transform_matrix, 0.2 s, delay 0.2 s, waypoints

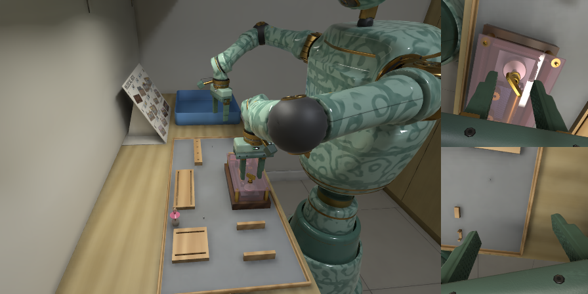R 399 -334 139, 0 0 -100, 34 -94 0, 88. L 348 66 104, 0 1 -100, 100 4 0, 42. Base. Camera 528 703 570, -11 -86 -49, -99 11 3
right matrix: 0.939 0.345 0.001 0.399 0.345 -0.939 0.001 -0.334 0.001 0.000 -1.000 0.139; gripper: 0.088
left matrix: -0.043 0.999 -0.002 0.348 0.999 0.043 0.005 0.066 0.005 -0.002 -1.000 0.104; gripper: 0.042
base: 0.000 0.000 0.000

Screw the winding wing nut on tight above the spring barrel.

right matrix: 0.939 0.345 0.001 0.398 0.345 -0.939 0.001 -0.333 0.001 0.000 -1.000 0.139
left matrix: -0.692 0.722 -0.004 0.348 0.722 0.692 0.004 0.066 0.006 0.000 -1.000 0.105; gripper: 0.002
base: -0.001 0.000 0.000
